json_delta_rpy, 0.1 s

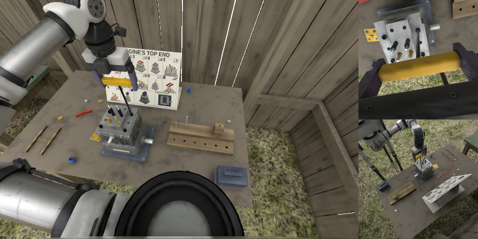R 634 196 345, 0 -2 -100, -14 -99 2, 99. Base. Head 0 54. Camera 243 0 693, 59 0 -81, 0 -100 0

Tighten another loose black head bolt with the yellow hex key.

{"arm": {"position": {"x": 0.1, "y": -0.6, "z": -0.1}, "rotation": {"roll": -0.1, "pitch": -0.1, "yaw": -0.1}, "grip": 0.81}}
